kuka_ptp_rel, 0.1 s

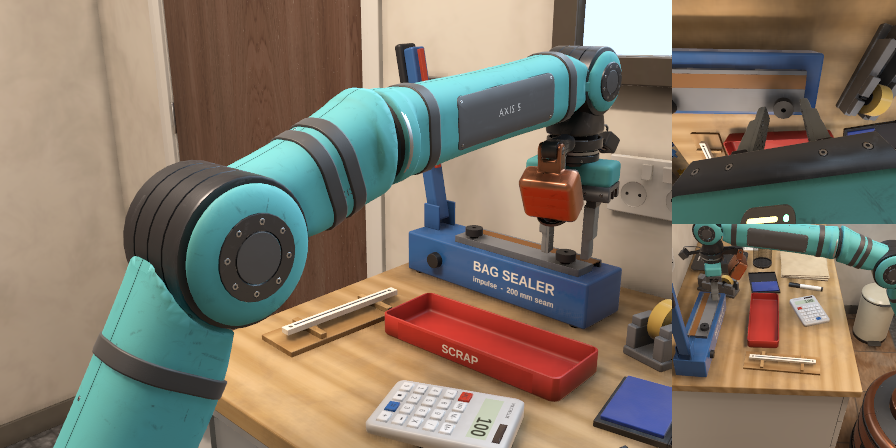R joints -18 27 59 0 94 168, 874 264 105, 0 0 -100, 50 -86 0, 43. Base. Camera 246 -423 417, 37 88 -29, 92 -39 -4

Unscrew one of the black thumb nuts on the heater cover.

; hold
